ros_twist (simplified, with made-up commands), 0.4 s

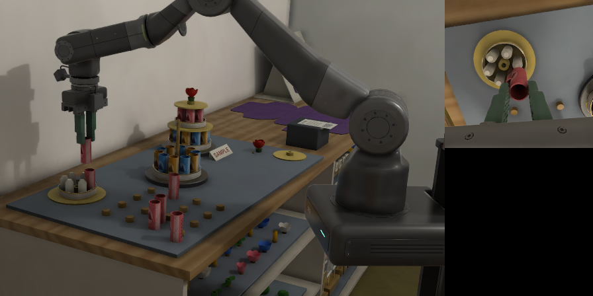R 686 -302 150, -1 1 -100, -60 -80 0, 24. Base. Camera 524 1281 595, -11 -95 -28, -99 9 5

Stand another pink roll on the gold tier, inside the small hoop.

twist: {linear: {x: 0.010, y: -0.002, z: -0.012}, angular: {x: -0.01, y: -0.01, z: 0.02}}
gripper: {position: 0.021}
cmd_vel: {linear: {x: 0.000, y: 0.000}, angular: {z: 0.000}}
